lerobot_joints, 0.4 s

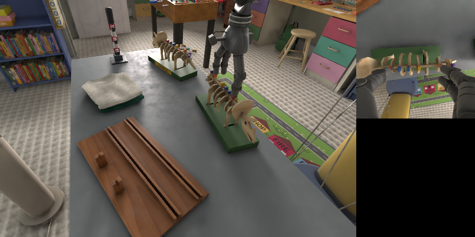R joints 116 40 -126 124 -65 7 -98, 621 -209 157, 0 -1 -100, -3 -100 1, 118, tips 0 -72 176, 15 69 178, -15 68 178. Torso joints 666. Camera 913 324 500, -17 -72 -67, -98 21 2
{"j1.pos": 116.3, "j2.pos": 39.7, "j3.pos": -125.7, "j4.pos": 124.1, "j5.pos": -64.7, "j6.pos": 6.8, "j7.pos": -98.5, "grip.pos": 78, "thumb_x.pos": 0.0, "thumb_y.pos": -71.8, "thumb_z.pos": 175.9, "index_x.pos": 15.2, "index_y.pos": 69.2, "index_z.pos": 177.7, "middle_x.pos": -15.2, "middle_y.pos": 68.3, "middle_z.pos": 177.9, "t1.pos": 665.6}

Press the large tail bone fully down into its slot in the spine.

{"j1.pos": 115.9, "j2.pos": 39.5, "j3.pos": -125.9, "j4.pos": 123.9, "j5.pos": -64.6, "j6.pos": 6.8, "j7.pos": -98.7, "grip.pos": 76, "thumb_x.pos": 0.0, "thumb_y.pos": -70.4, "thumb_z.pos": 177.4, "index_x.pos": 15.2, "index_y.pos": 67.0, "index_z.pos": 178.6, "middle_x.pos": -15.2, "middle_y.pos": 68.7, "middle_z.pos": 177.8, "t1.pos": 664.9}
